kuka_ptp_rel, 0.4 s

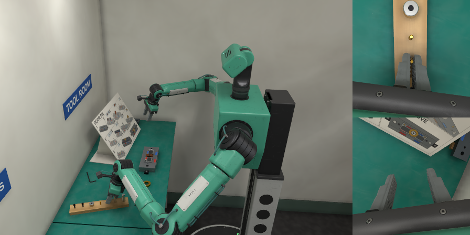R joints 36 74 -41 113 -122 80 0, 549 -485 153, 33 -16 -93, 50 -80 32, 48. L joints 42 31 -56 100 -149 88 60, 628 164 34, 38 5 -92, 14 -99 0, 5. Torso joints 674. Base. Camera 247 1253 1071, 6 -88 -46, -100 -8 3

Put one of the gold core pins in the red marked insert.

L: PTP_REL {A1 1.43, A2 -0.19, A3 0.42, A4 1.93, A5 1.25, A6 2.67, A7 -0.07}
L: GRIP(0.0)
